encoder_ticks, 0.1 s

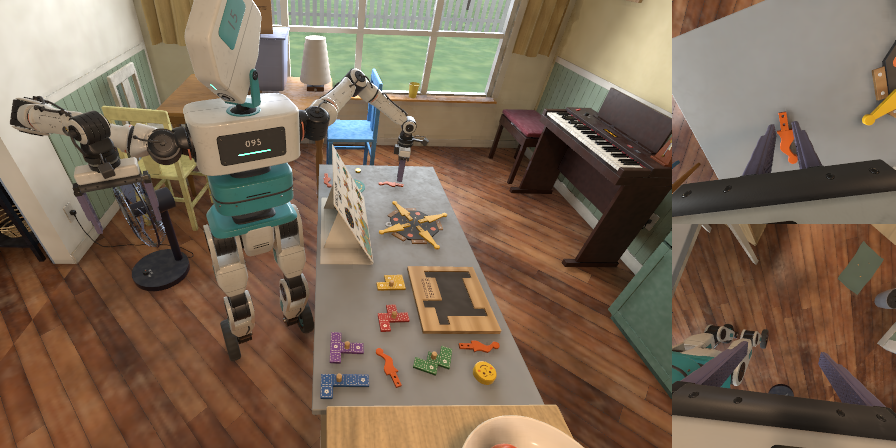R joints 39 114 -12 133 124 -97 35, 240 -370 320, 0 0 -100, 0 -100 0, 128. L joints 70 132 -116 80 114 -54 -8, -40 714 49, 0 0 -100, 82 -57 0, 30. Torso joints 397. Base. Camera 1130 -217 917, -70 36 -62, 43 90 3
2492,3350,1917,3565,3463,942,2443,128,2848,3548,726,2956,3350,1438,1959,30,397,0,0,2048

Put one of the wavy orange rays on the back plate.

2492,3350,1917,3565,3463,942,2444,128,2878,3530,685,2938,3346,1459,1952,30,396,0,0,2048
